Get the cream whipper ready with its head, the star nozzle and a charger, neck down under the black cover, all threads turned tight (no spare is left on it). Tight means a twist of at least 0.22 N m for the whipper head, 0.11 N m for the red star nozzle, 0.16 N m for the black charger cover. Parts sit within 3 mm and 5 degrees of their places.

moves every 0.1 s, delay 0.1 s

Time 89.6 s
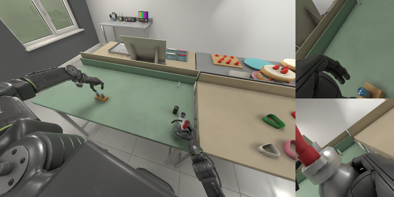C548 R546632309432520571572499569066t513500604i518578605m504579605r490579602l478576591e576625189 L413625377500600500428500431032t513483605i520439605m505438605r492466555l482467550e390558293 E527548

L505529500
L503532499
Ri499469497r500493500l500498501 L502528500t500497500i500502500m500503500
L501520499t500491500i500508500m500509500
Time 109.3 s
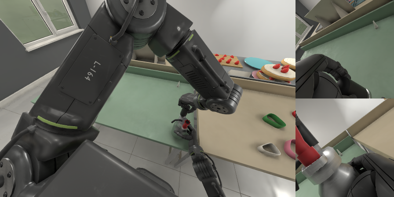C548 R546631309432520571572500569066t514500604i518578605m504579605r490579602l479576591e575625189 L546597317500600500523500403024t513479604i520443605m505442604r492466554l483467548e489510309 E527548

L499499499500575500500t501478493r500500498e435517540
L499500500500575499500t501480494i499511497m500509497r500500498l500500498
L499500500500575499500t500484496i499509498m500507498r500500498e437518527
L498500499500575500500t500488498i499507499m500504499r500500498l500500498
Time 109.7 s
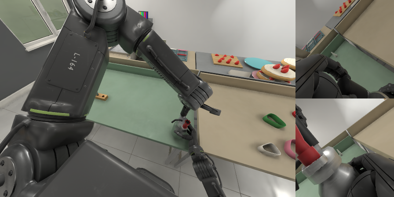C548 R546631309432520571572500569066t514500604i518578605m504579605r490579602l479576591e576625189 L547597316499600499439499421025t513480604i520443605m505443604r492466551l482467546e468515320 E527548

Rt499549488l499498501 L499500499500568500500t499492498i499505499m500503499r499500498
L501499500499558499500t499494499i500504499m500502500r499499498l500499498e477510507
L502499500499550498500t499496499i500504499l500499499e478534518
L501499500499549498500t500494499i500505499m500504499e477566528
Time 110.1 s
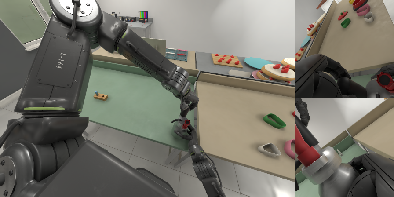C548 R546631309432520571572500569066t514500604i519578605m504579605r490579602l478576591e575625189 L546597316498600500401498487026t512480604i520442605m505441605r491466549l482466544e457520323 E527548

L500500501499555498500t500488497i499507498m500505498r500499500
L499500501499560499500t500487497i499506499r500499499
L500500500499560499500t500486497i499506499l500499499
L501499498499549499500t500491498i499504499m500503499
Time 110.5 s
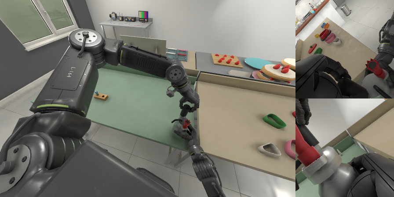C548 R546631309432520571572500569066t514500604i518578605m504579605r490579602l478576591e576625189 L546597316499600500413499549025t513480604i520443605m505443605r491465548l482466544e456543331 E527548

L501499499500522499500t500499500i500502500m500501500r500500501l500501500
L500500499500491500500t499502500i500500499m500499500l500501501e495493499
L500500499501461500500t499502500i500499500
L500500499501444500500t499502500i500498500m500498500e481453491
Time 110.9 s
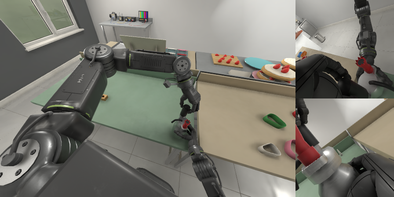C548 R546631308432520571572500569066t514500604i518578605m504579605r490579602l478576591e576625189 L546597316500600500424500565028t513483605i521442605m505442605r491465549l481466544e456544331 E527548

L500499499500440499500t500502500i500498500m500497500
L500498499500444499500t500503500i500497500m500496500
L499499498499446500500t500502500i500496500r500501501l501500501e508464488
L499499498499441500500m500498500r500501504l500500502e512489496
